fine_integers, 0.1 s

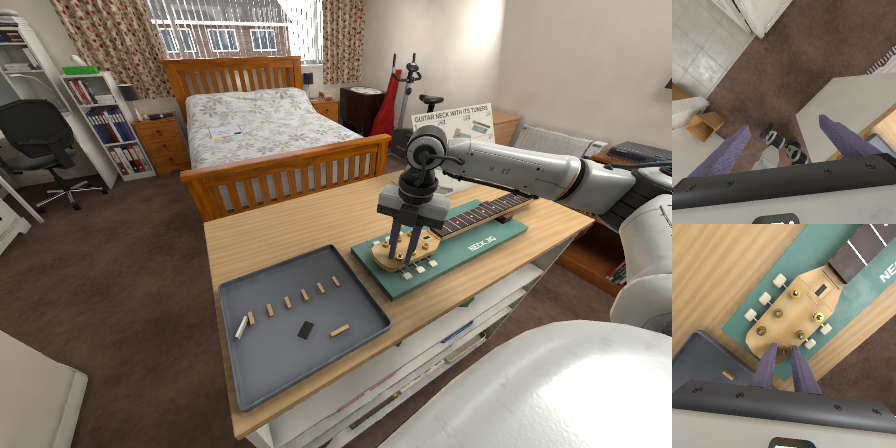R 387 -384 64, 0 0 -100, -86 -50 0, 26. L 439 322 202, 0 0 -100, 74 -68 0, 128. Base. Camera 142 -46 466, 66 -42 -62, -54 -84 0
38705,-38385,6381,27245,-15628,46,2577,43946,32176,20161,-28746,-12648,76,12800,0,0,0

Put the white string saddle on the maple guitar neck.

38704,-38385,7181,27233,-15647,47,2577,43945,32176,20161,-28746,-12649,76,12800,0,-2,0
